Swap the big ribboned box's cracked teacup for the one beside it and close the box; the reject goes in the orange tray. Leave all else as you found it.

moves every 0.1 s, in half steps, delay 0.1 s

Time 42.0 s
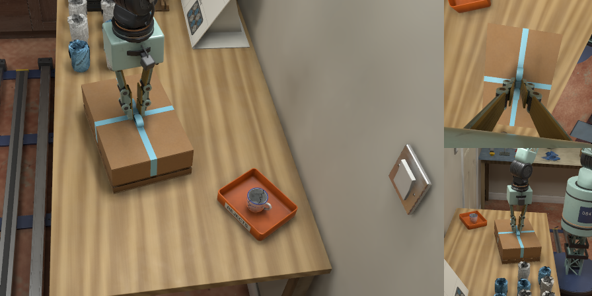C548 R473738488500600500408500461017e441547447

R500512500
R500508500
hold
hold
R500502500500500500511
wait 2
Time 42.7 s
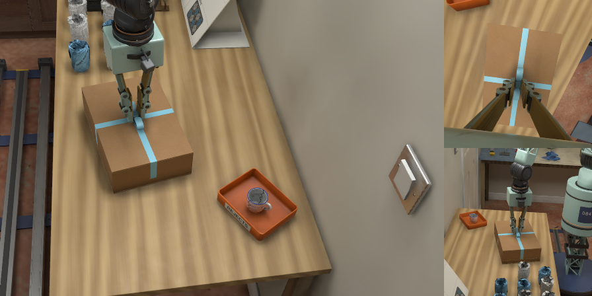C548 R473740488500600500408500461017e443549448

hold
hold
hold
R500494500500500500540
R500484500500500500540
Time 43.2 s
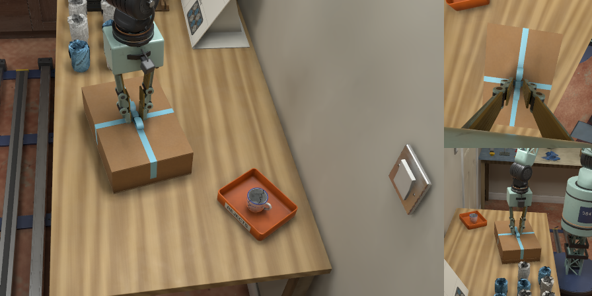C548 R473741488500600500408500461029e443549449

R500466500500500500540
R500446500500500500540
R500428500500500500540
R500416500500500500540
R500416500499500502540
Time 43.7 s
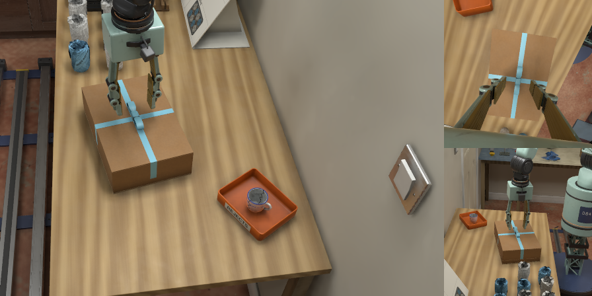C548 R473730488501600500408501461077e438542442

R500422500499500502529
R500438500
R500458500
R500478500
R500492500
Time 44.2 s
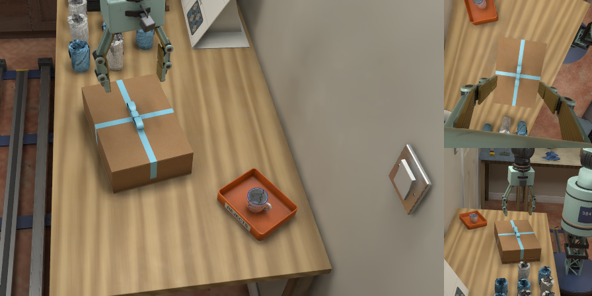C548 R473711488500600501408501461120e430532432

hold
hold
hold
hold
hold
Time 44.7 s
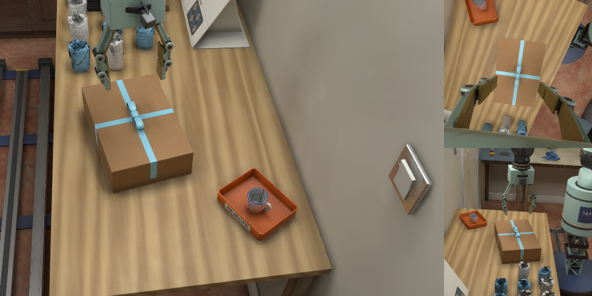C548 R473710488500600500408500461120e430532431

hold
hold
hold
hold
hold
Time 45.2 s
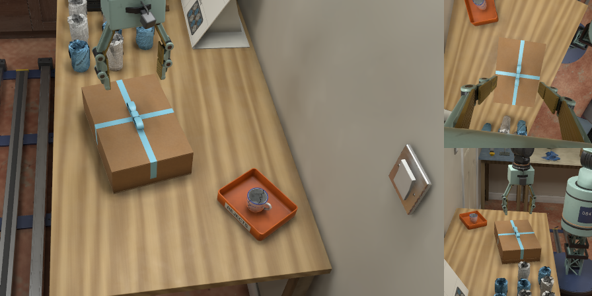C548 R473710488500600500408500461120e430532431

done
